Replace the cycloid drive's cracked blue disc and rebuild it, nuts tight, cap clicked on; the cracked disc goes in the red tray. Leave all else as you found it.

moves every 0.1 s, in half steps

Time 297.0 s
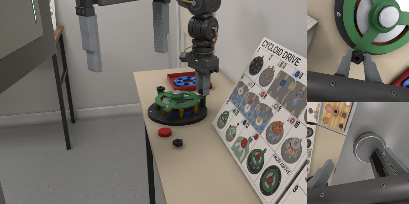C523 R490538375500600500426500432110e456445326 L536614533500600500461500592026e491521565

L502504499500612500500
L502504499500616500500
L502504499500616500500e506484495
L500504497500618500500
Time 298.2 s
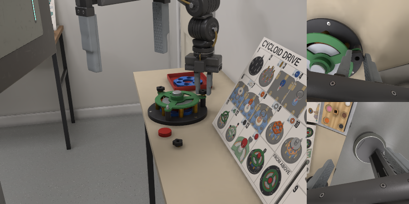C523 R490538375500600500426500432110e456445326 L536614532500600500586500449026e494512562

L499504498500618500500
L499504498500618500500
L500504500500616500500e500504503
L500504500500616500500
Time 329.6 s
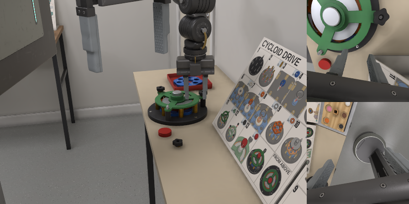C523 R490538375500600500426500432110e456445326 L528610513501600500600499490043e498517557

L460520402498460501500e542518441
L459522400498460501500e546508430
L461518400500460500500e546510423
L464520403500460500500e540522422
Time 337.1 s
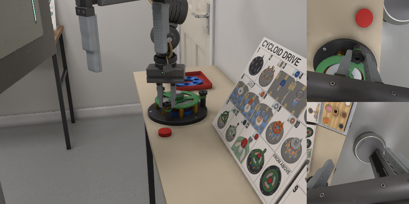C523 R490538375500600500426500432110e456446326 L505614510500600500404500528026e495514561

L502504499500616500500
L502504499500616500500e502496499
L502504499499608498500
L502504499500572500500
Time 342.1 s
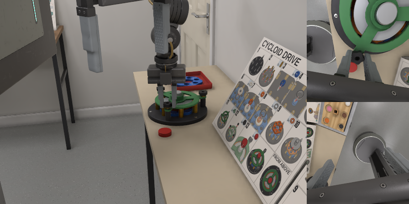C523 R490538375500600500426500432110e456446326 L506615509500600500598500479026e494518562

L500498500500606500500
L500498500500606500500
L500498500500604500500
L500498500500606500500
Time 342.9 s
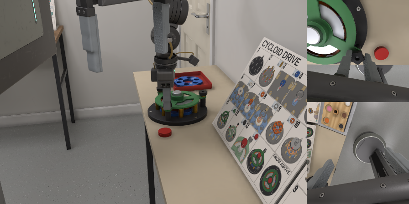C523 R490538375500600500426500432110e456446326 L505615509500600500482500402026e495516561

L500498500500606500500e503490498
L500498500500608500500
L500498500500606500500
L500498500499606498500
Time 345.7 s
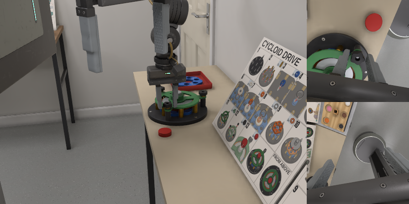C523 R490538375500600500426500432110e456445326 L505615509500600500403500475036e495515561

L502498499500384500500
L499500498500384500500e502500499
L500500500500384500500
L500498500500386500500
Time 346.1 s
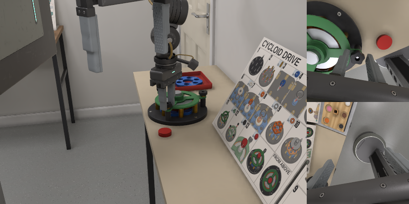C523 R490538375500600500426500432110e456446326 L505615509500600500454500411036e495515561

L500500500500386500500
L500500500500386500500e500502500
L503500500500386500500
L502500499500386500500
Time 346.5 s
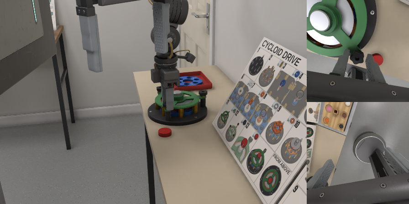C523 R490538375500600500426500432110e456445326 L506615509500600500535500406036e495516561

L500500500500386500500
L500500500500386500500e500502500
L498500501501386502500
L500500500500386500500
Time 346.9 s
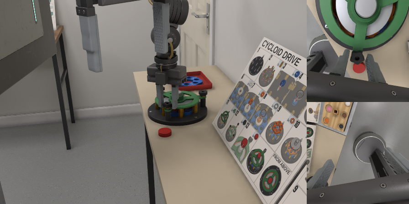C523 R490538375500600500426500432110e456445326 L506615509500600500593500463036e494518562

L500500500500386500500
L500500503500386500500e498500501
L498500501500384500500
L500500500500392500500
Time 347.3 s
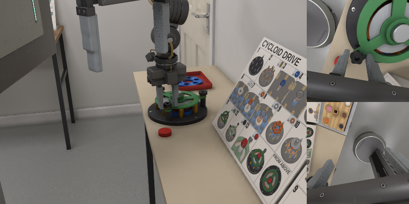C523 R490538375500600500426500432110e456445326 L506615510500600500594500535036e494518562

L500500500498432501500
L500498500
L500498500500496500500
L500500500500500500464
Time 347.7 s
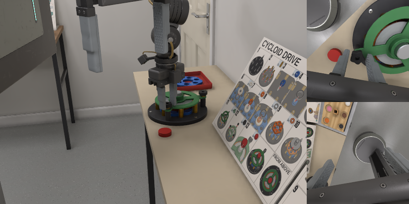C523 R490538375500600500426500432110e456445326 L506615509500600500572500570036e493519563

hold
hold
hold
L500500500500508500500
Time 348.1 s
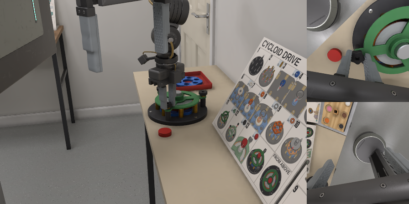C523 R490538375500600500426500432110e456445326 L506615509500600500572500569027e493519563

L499500498500546500500
L499500498502588499500e504492499
L499500498500612500500
L499500498500616500500
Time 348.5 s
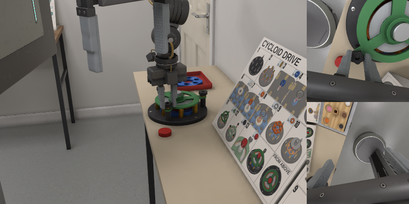C523 R490538375500600500426500432110e456445326 L506615509500600500597500523026e494518562

L500500500502616499500e505492496
L500500500500616500500
L500500500500614500500
L500500500500616500500
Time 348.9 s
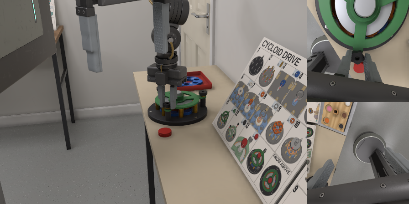C523 R490538375500600500426500432110e456445326 L506615509500600500582500443026e494518561

L500500500499614498500e502490499
L500500500499616498500
L500500500500614500500
L500500500499616498500
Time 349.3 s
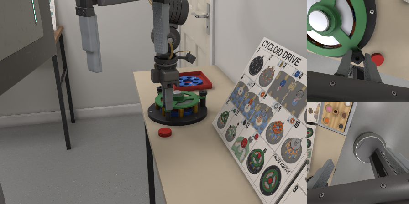C523 R490538375500600500426500432110e456446326 L505615509499600500513500401026e495516561

L500500500499616498500
L500500500500614500500e502494499
L500500500500614500500
L500500500499614498500
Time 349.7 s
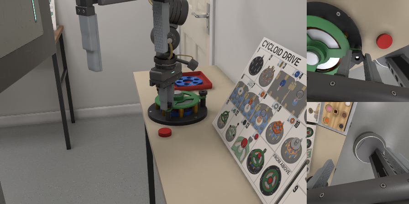C523 R490538375500600500426500432110e456445326 L505615509500600500443500418026e495516561

L500500500500616500500e502494499
L502500499500614500500
L502500499500616500500
Re500500500 L502500499500614500500e502492499
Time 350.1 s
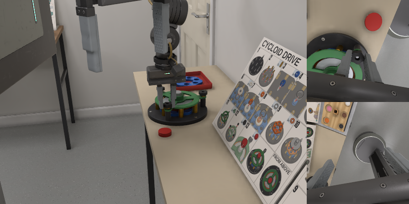C523 R490538375500600500426500432110e456445326 L505615509500600500400500497026e495515561

L502500499500616500500
L502500499500616500500
L502500499500616500500e502494499
L502500499500606500500
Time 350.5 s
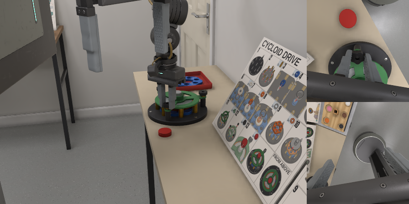C523 R490538375500600500426500432110e456445326 L505615510500600500424500565026e496514560

L500500497500568500500
L500500497500528500500
hold
hold
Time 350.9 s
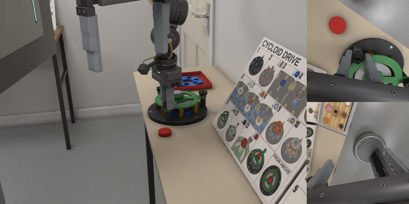C523 R490538375500600500426500432110e456445326 L506615510500600500457500590026e496513560

L499500498500498500510
hold
hold
hold
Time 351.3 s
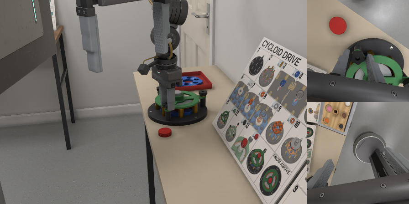C523 R490538375500600500426500432110e456445326 L505615509500600500456500590036e496513560

L500500500500492500500
L500500500500454500500
L500498500498412501500e501500502
L499498498498388501500
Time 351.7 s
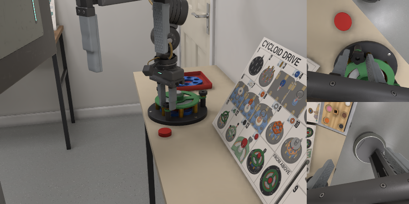C523 R490538375500600500426500432110e456445326 L505615509500600500430500572036e496514560

L499500498500384500500
L499500498500386500500
L500500500500386500500e500502503
L500500500500386500500
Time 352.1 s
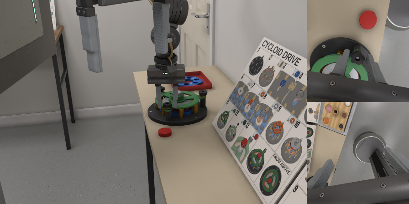C523 R490538375500600500426500432110e456445326 L505615509500600500400500496036e495515561

L500500500500386500500
L500500500500384500500e500502500
L500500500500384500500
L502498499500384500500
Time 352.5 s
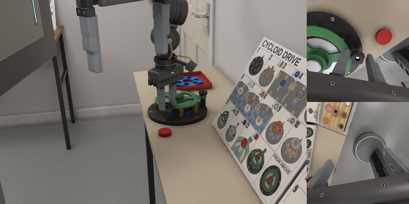C523 R490538375500600500426500432110e455446326 L505615509500600500436500423036e495515561

L502498499500386500500
L500500500500384500500
L500502500501386502500e503500498
L500500500500386500500
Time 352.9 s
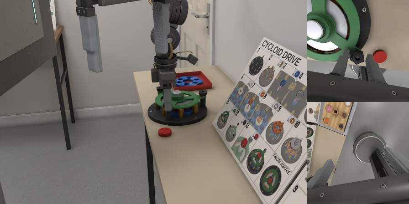C523 R490538375500600500426500432110e456446326 L505615509500600500505500400036e495517561

L502500499500386500500
L500500500500386500500
L500500500500386500500e500504500
L498500501500386500500
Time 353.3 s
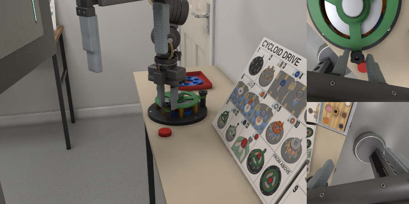C523 R490538375500600500426500432110e456445326 L506615509500600500583500445036e494518562

L500500500500386500500
L500500500500384500500e500502500
L500500500500384500500
L500498500498386501500
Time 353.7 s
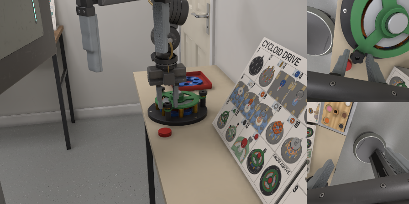C523 R490538375500600500426500432110e456445326 L506615509501600500597499525036e494518562

L498500501498392501500
L498500501500430500500e500500500
hold
L500498500500496500500
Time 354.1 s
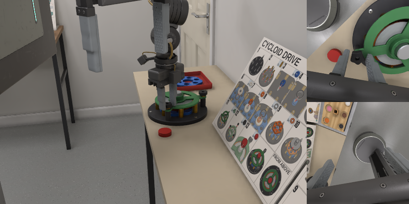C523 R490538375500600500426500432110e456445326 L506615509501600500572500570036e494519562

L500500500500500500464
hold
hold
hold
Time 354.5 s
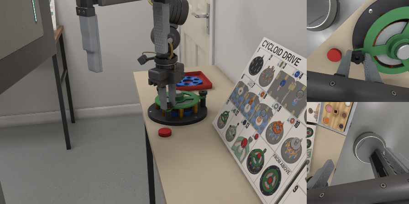C523 R490538375500600500426500432110e456445326 L506615509501600500572500570027e494519562

L499500498500508500500
L499500498500548500500
L499500498500590500500
L499500498500610500500e502494499
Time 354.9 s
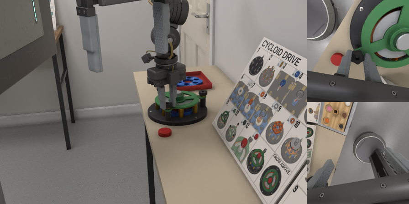C523 R490538375500600500426500432110e456445326 L506615509501600500586500552026e494519562

L499500498500614500500
L499500498501616502500
L499500498501616502500e506492495
L500500500500614500500
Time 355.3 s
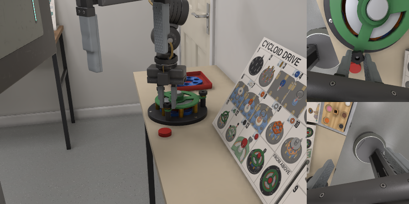C523 R490538375500600500426500432110e456445326 L506615509500600500592500461026e494518562

L500500500500614500500
L500500500500616500500
L500500500500616500500e503492495
L500500500500614500500
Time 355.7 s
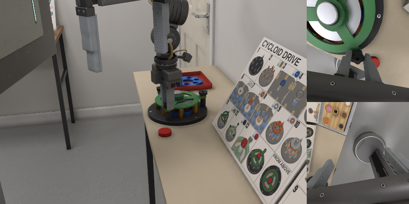C523 R490538375500600500426500432110e456445326 L506615509500600500533500406026e495517561

L500500500500614500500
L500500500500614500500
L500500500500614500500e503492498
L500500500502616499500
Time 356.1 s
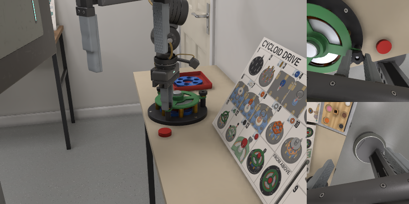C523 R490538375500600500426500432110e456445326 L505615509500600500452500412026e495516561

L500500500502614499500
L500500500500614500500
L500500500500614500500e503492498
L500500500500616500500
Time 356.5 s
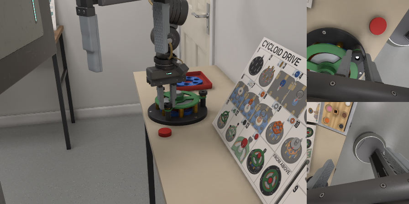C523 R490538375500600500426500432110e456445326 L505615509500600500403500476026e495515561

L502500499500616500500
L502500499500616500500e503494498
L502500499500614500500
L502500499500614500500
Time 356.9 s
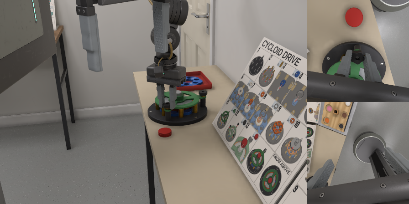C523 R490538375500600500426500432110e456445326 L505615510500600500418500557026e496514560

L502500499500606500500e500496500
L502500499500570500500
hold
hold
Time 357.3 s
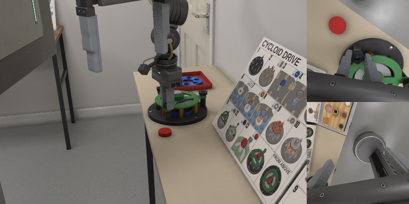C523 R490538375500600500426500432110e456445326 L505615510500600500456500590026e496513560

hold
L500500497500500500510
hold
hold
hold
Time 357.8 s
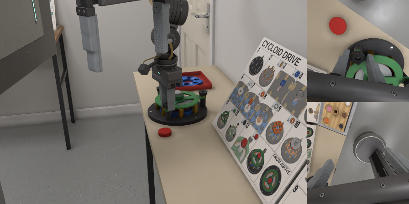C523 R490538375500600500426500432110e456445326 L506615509500600500457500590036e496513560

hold
hold
L498500501500474500500
L498500501499430498500
